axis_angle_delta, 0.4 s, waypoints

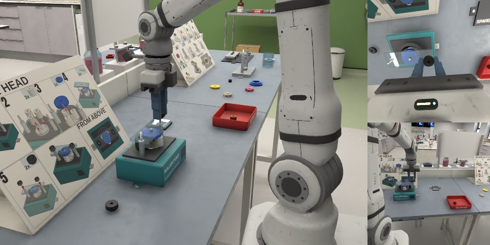R 427 -169 138, -1 0 -100, -6 -100 0, 27. Camera 103 647 484, 28 -88 -39, -95 -30 -1

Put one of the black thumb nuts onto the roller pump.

position: 0.0 0.1 -0.6; rotation: 0.00 -0.01 -1.00 47.8; gripper: 0.0
